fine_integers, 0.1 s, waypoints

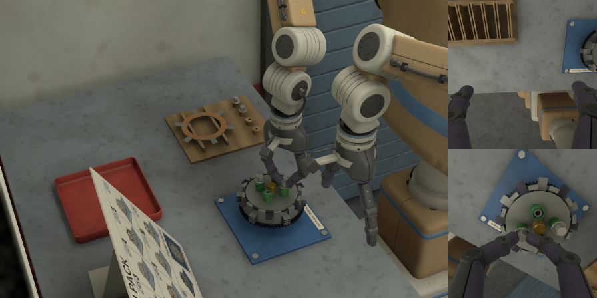R 346 -60 123, -1 0 -100, 54 -84 0, 7, tips 0 -12 146, 0 12 146. L 347 172 249, 0 0 -100, 0 -100 0, 126, tips 0 75 146, 0 -74 147. Base. Camera 862 920 1128, -28 -71 -64, -92 39 -3
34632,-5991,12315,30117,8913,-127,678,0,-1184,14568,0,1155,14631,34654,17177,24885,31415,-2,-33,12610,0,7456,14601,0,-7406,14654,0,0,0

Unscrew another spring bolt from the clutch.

34794,-5974,12308,26141,17473,-68,790,0,-1396,14581,0,1371,14641,34637,17104,24911,31425,-1,-14,12610,0,7457,14601,0,-7407,14654,5,4,5
